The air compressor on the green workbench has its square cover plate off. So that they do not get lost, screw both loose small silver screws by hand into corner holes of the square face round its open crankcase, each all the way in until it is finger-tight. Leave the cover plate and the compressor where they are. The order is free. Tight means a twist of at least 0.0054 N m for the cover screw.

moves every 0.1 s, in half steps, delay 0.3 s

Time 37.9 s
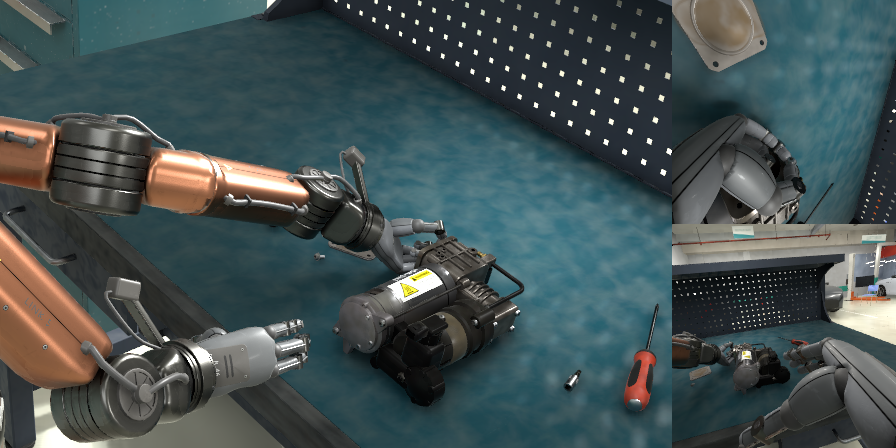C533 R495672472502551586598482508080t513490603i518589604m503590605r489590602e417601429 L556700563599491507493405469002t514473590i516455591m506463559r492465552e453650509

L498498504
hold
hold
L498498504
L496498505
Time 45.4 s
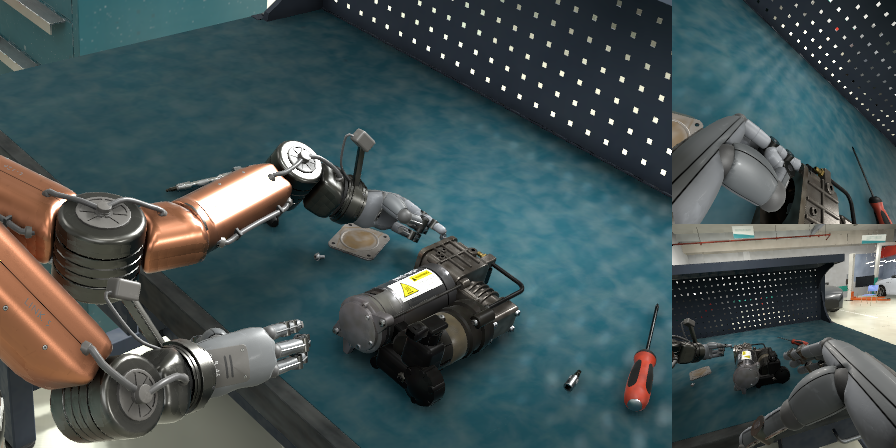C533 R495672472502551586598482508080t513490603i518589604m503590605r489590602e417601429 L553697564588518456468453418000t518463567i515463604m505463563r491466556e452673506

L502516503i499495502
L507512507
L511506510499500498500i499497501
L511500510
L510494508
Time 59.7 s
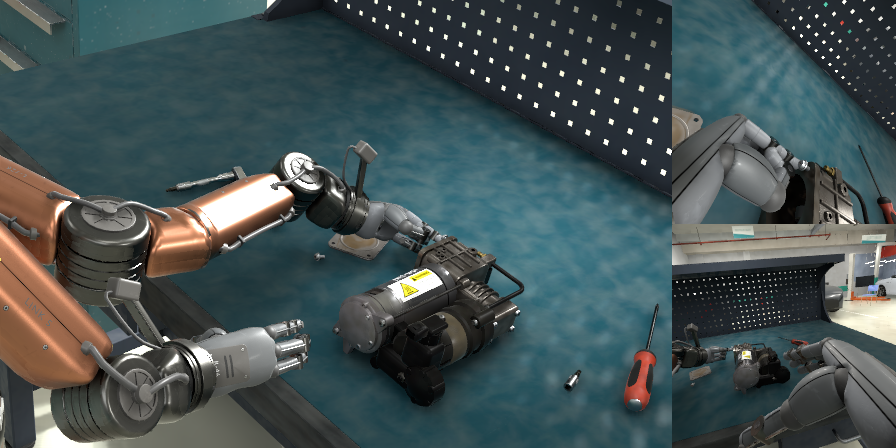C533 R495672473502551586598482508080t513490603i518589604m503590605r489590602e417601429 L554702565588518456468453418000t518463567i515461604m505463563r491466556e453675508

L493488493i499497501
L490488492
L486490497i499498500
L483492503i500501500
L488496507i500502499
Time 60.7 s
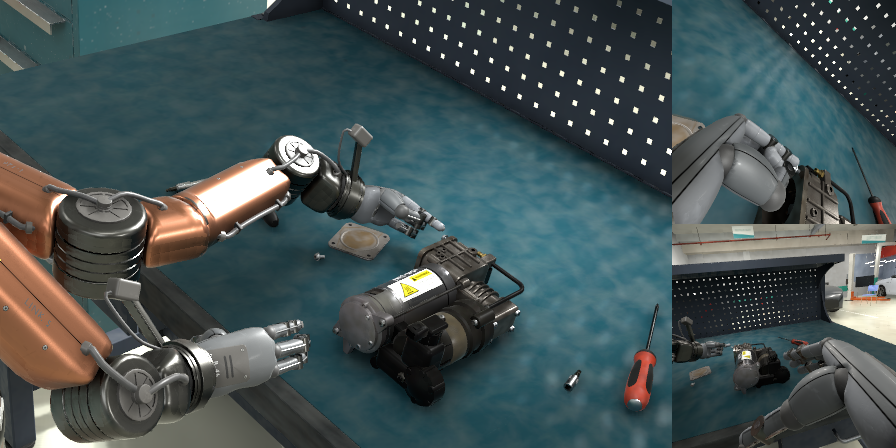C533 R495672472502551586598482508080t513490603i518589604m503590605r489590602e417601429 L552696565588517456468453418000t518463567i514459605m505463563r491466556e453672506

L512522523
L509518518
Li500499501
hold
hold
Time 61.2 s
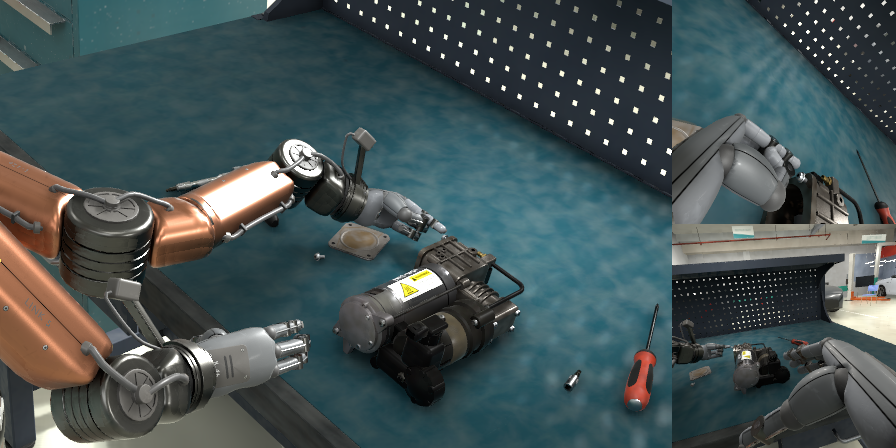C533 R495672472502551586598482508080t513490603i518589604m503590605r489590602e417601429 L554699568588518456468453418000t518463567i515461604m505463563r491466556e454673509

L501486495
L502476487
L504484484
L508500486
L503506489
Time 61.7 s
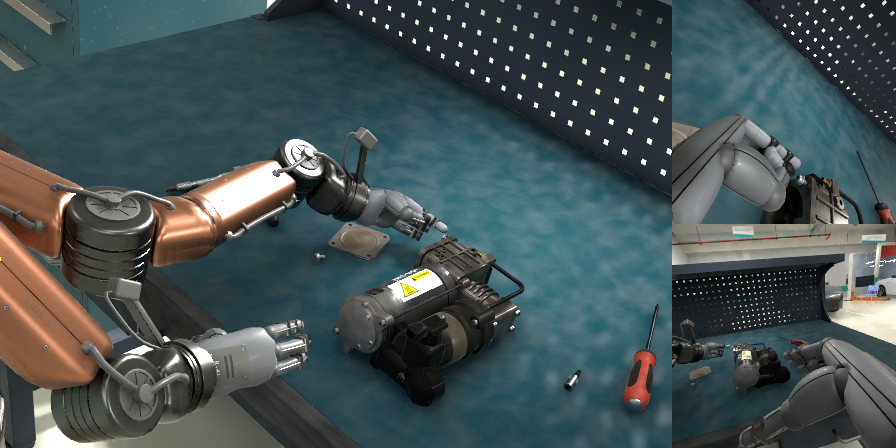C533 R495672473502551586598482508080t513490603i518589604m503590605r489590602e417601429 L554698567588518456468453418000t518463567i515461604m505463563r491466556e454673509

L493504488e494510490
L488502488e493510488
L488506488e493506488
L490514492e495508491
L494514494e493514493
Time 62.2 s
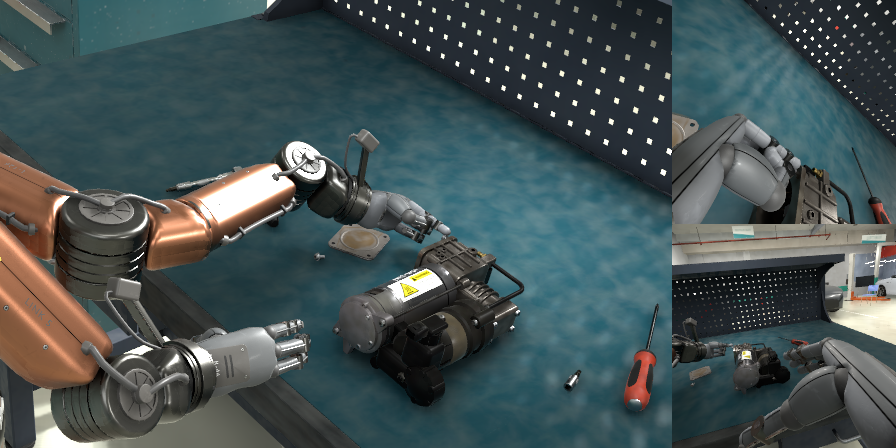C533 R495672473502551586598482508080t513490603i518589604m503590605r489590602e417601429 L554697564588517456468453418000t518463567i515461604m505463563r491466556e453673507

L497514499e497512499
L502514503
L506512510i499497501
L509506511i499497501
L511500510i499497501
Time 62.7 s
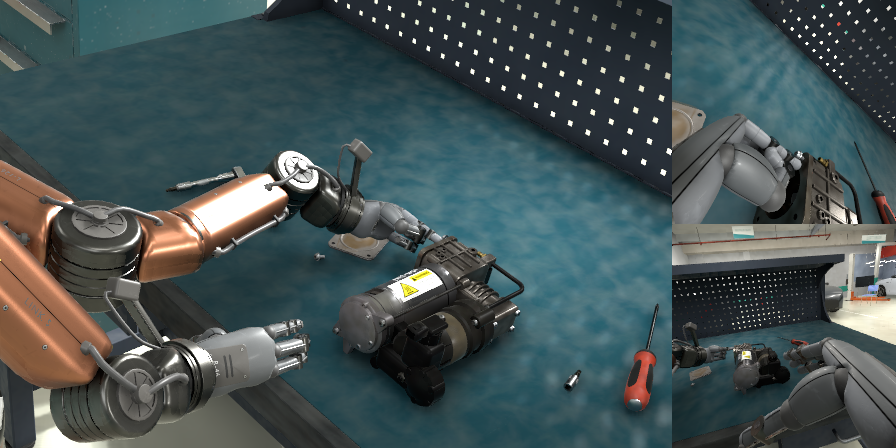C533 R495672472502551586598482508080t513490603i518589604m503590605r489590602e417601429 L552700562588517456468453418000t518463567i515463603m505463563r491466556e451675505

L512494509i499496501
L510488508
L505486504
L502484499i499497501
L499484494
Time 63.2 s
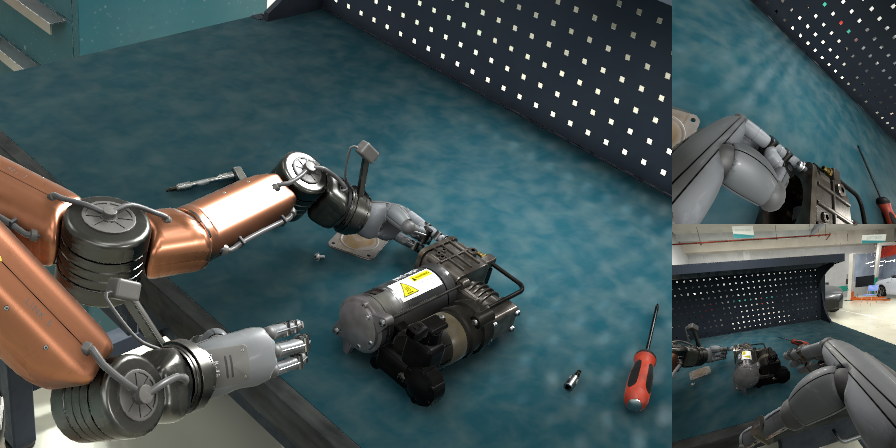C533 R495672472502551586598482508080t513490603i518589604m503590605r489590602e418601429 L555701565588517456468453418000t518463567i514459605m505463563r491466556e453676508

L493488493i499499500
L490492492
L489498490i500501500
L488504488i500502499
L488512488i500504499
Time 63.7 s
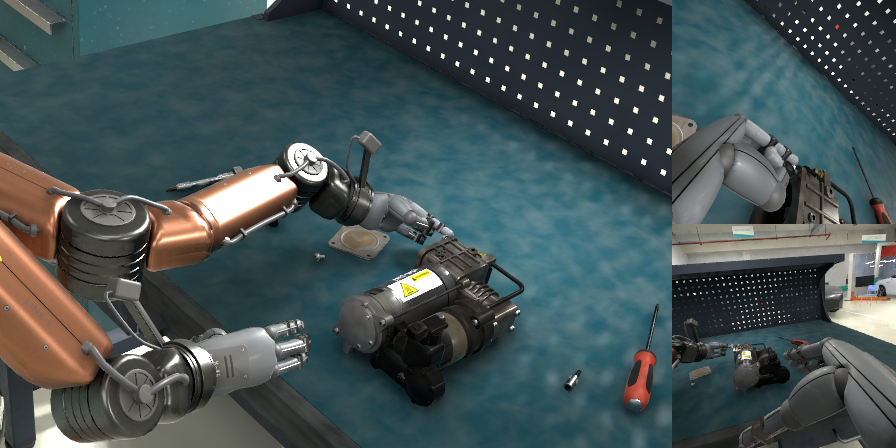C533 R495672472502551586598482508080t513490603i518589604m503590605r489590602e418601429 L555698564588517456468453418000t518463567i514455606m505463563r491466556e453673508

L491518489
L498518489i501507498
L505516497
L509514499i500505498
L511508507i500504498
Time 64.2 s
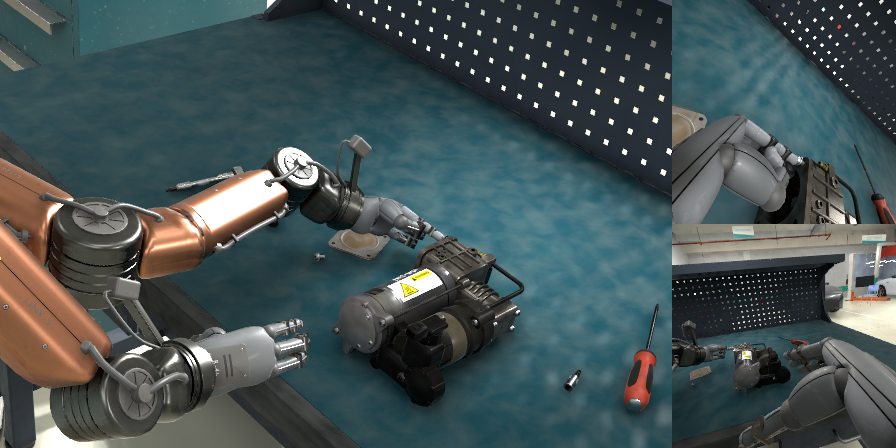C533 R495672473502551586598482508080t513490603i518589604m503590605r489590602e418601429 L552699563588517456468453417000t518463567i514455606m505463563r491466556e451674505

L512502509i500503499
L511494510
L510488508
L508484505i500504499
L502484499
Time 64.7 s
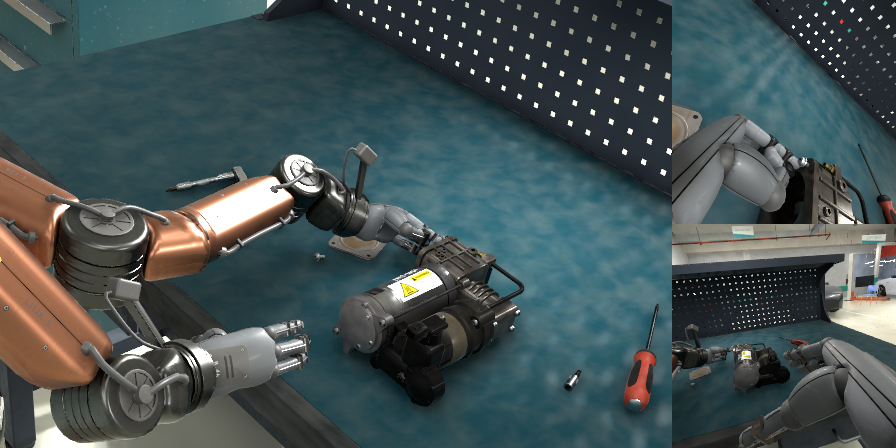C533 R495672472502551586598482508080t513490603i518589604m503590605r489590602e417601429 L554702564588518456468453418000t518463567i515461604m505463563r491466556e452676507

L497484495i500503499
L492488491i500502499
L490492487
L488500488
L488506488i500499500
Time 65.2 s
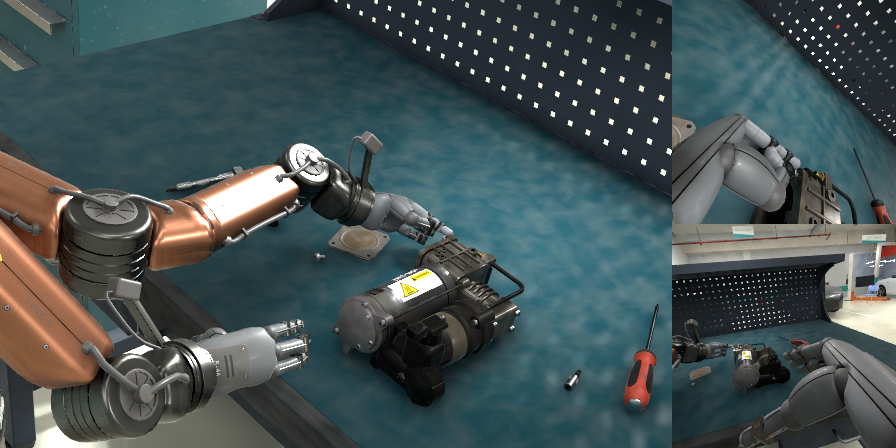C533 R495672473502551586598482508080t513490603i518589604m503590605r489590602e418601429 L555698565588517456468453418000t518463567i515461604m505463563r491466556e453673508

L490510492i499497501
L493512497i499496501
L496514500
L500516504
L507512507i499496502
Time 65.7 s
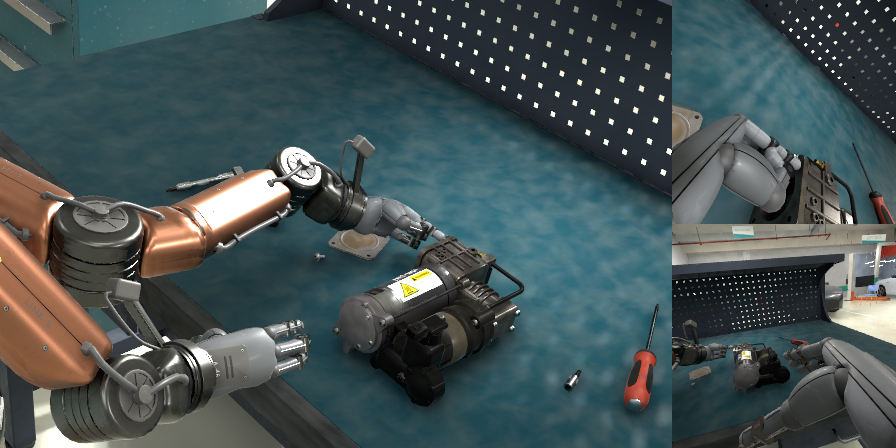C533 R495672472502551586598482508080t513490603i518589604m503590605r489590602e417601429 L553699562588517456468453418000t518463567i515463604m505463563r491466556e452674505

L511506510i500498501
L511500510i500497501
L511494510
L509488506
L506486506
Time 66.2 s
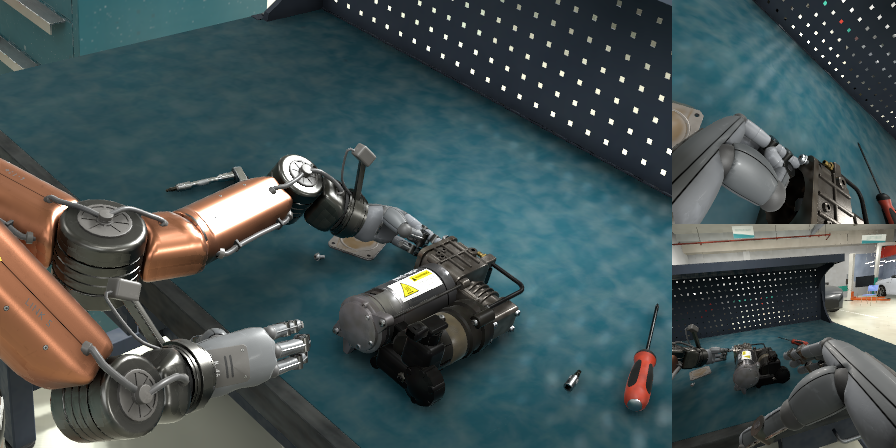C533 R495672472502551586598482508080t513490603i518589604m503590605r489590602e417601429 L554702564588518456468453418000t518463567i515460605m505463563r491466556e452676506

L501484502i499500500
L498484497
L494488490i500501500
L491492489
L488498488i500503499
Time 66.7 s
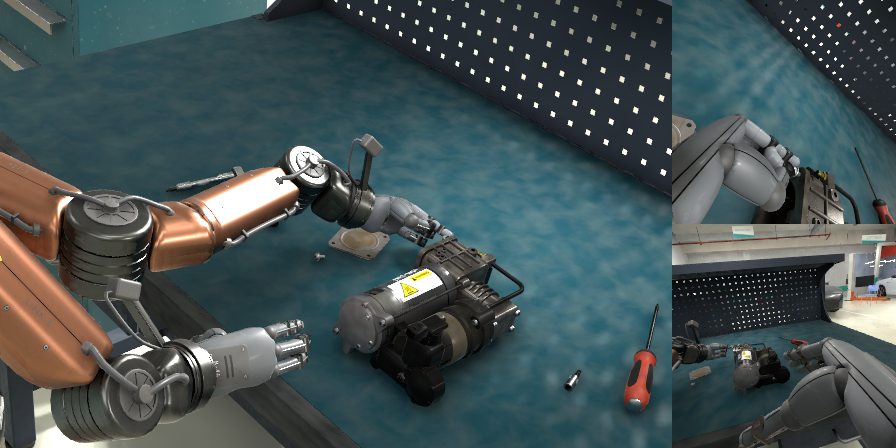C533 R495672472502551586598482508080t513490603i518589604m503590605r489590602e418601429 L555699565588518456468453418000t518463567i514458605m505463563r491466556e454674509

L487504487
L488514488i500504499
L490524492i500504499
L494528494i500502499
L501516502
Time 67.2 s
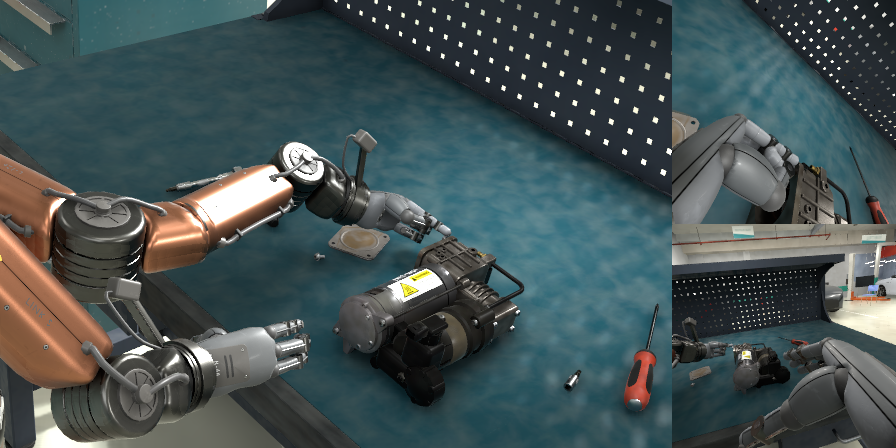C533 R495672473502551586598482508080t513490603i518589604m503590605r489590602e418601429 L554696563588516456468454417000t518463567i514456606m505463563r491466556e452673506

L505512509
L509506511i499500500
L511500510i500499500
L511494510
L510488508i500499500
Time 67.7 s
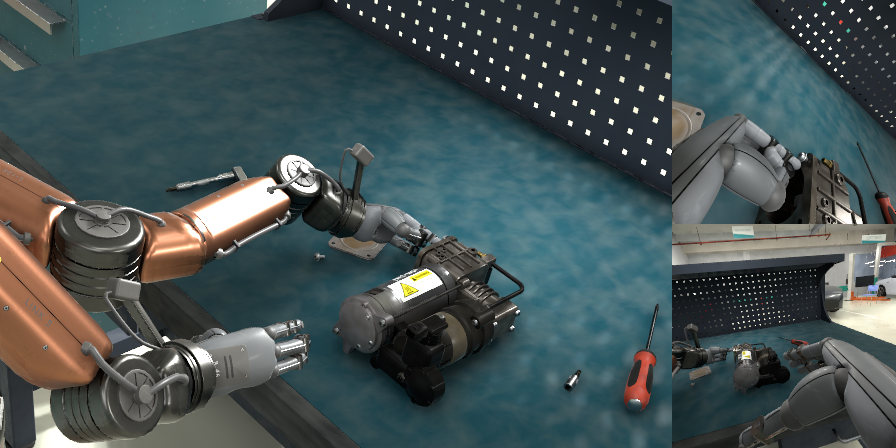C533 R495672472502551586598482508080t513490603i518589604m503590605r489590602e417601429 L553702563588518456468453418000t518463567i515463603m505463563r491466556e452676506

L507484503i500499501
L502484499
L499484494i500501500
L495486491
L490488492
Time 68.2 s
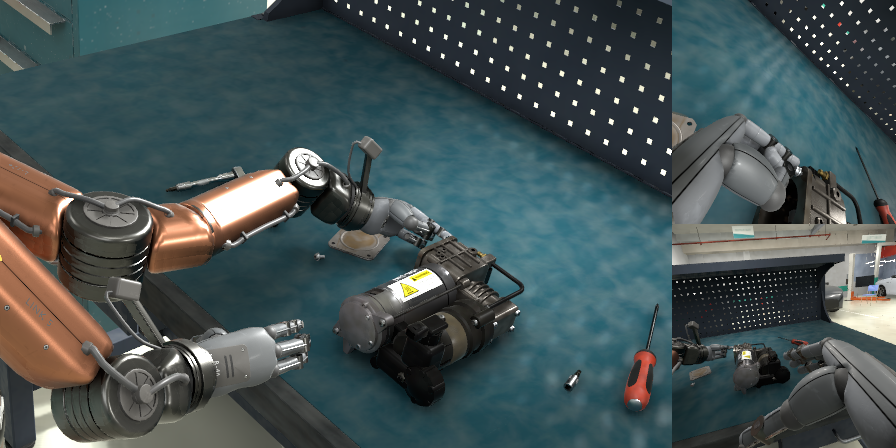C533 R495672473502551586598482508080t513490603i518589604m503590605r489590602e418601429 L556700565588517456468453418000t518463567i514459605m505463563r491466556e453674509

L485490498
L483494503i500502499
L488496507
Li500499500
Li500499500
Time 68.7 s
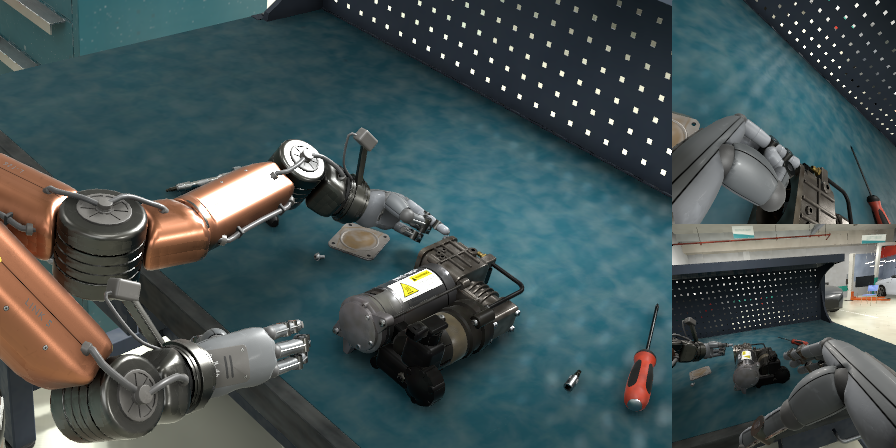C533 R495672472502551586598482508080t513490603i518589604m503590605r489590602e417601429 L553696564588517456468453418000t518463567i515460605m505463563r491466556e453672506

L500500500i500499501
L501502502
L507514512
L512522523
L509516518
hold
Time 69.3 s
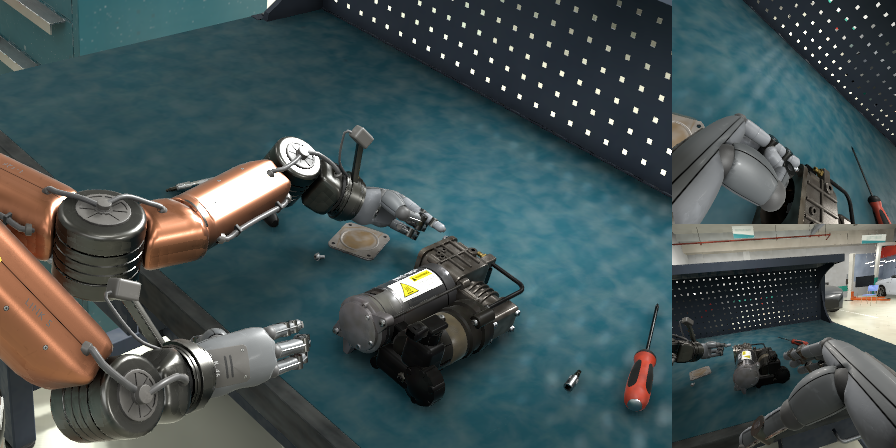C533 R495672472502551586598482508080t513490603i518589604m503590605r489590602e417601429 L552696565588517456468453418000t518463567i515459605m505463563r491466556e452672506

hold
hold
L501488495
L503476489
L505484485
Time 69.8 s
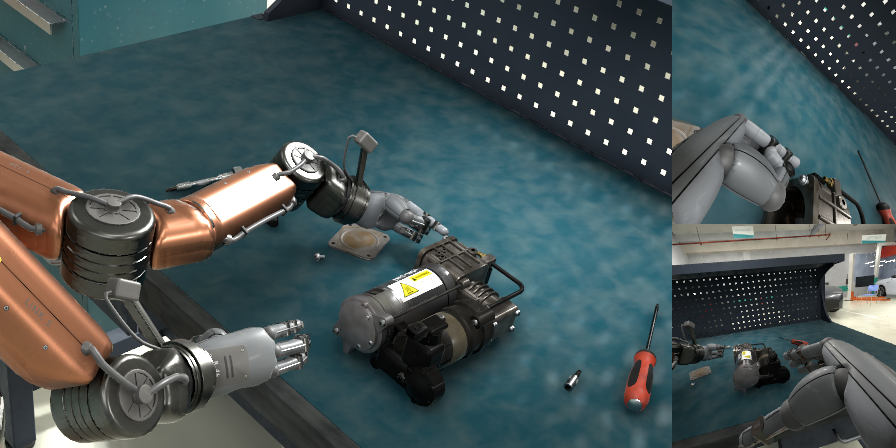C533 R495672472502551586598482508080t513490603i518589604m503590605r489590602e417601429 L554699568588517456468453418000t518463567i515460605m505463563r491466556e454674510

L508502486
L502506487
L493502488
L488502488
L488506488
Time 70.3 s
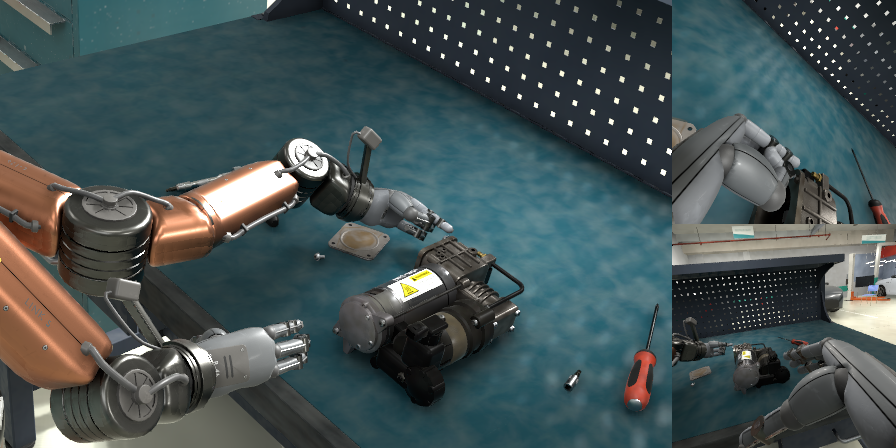C533 R495672472502551586598482508080t513490603i518589604m503590605r489590602e417601429 L555697565588517456468453418000t518463567i515460605m505463563r491466556e454672508

L489514490
L491520494i499500500
L500516500
L502516503
L507512507i499496501
